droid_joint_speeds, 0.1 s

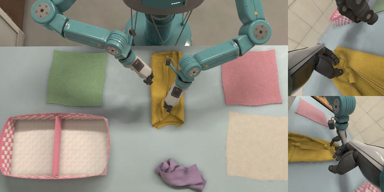R joints 85 46 -79 118 66 -60 24, 483 -93 904, 1 0 -100, 64 77 0, 28, tips 15 25 124, 21 69 125, 4 68 125. L joints 77 22 -80 92 41 -65 49, 571 25 822, 0 0 -100, -91 42 0, 26, tips 15 -26 124, 21 -67 125, 4 -67 125. Torso joints 240. Base. Camera 843 -85 2042, -23 0 -97, 0 100 0

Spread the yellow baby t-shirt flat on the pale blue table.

[0.00, 0.00, 0.00, 0.00, 0.00, 0.00, 0.00, 0.71, 0.000, 0.000, 0.000, 0.000, 0.000, 0.000, 0.000, 0.000, 0.000, -0.04, -0.01, -0.01, -0.03, -0.04, 0.04, 0.00, 0.73, 0.000, 0.000, 0.000, 0.000, 0.000, 0.000, 0.000, 0.000, 0.000, 0.000, 0.000, 0.000, 0.00]
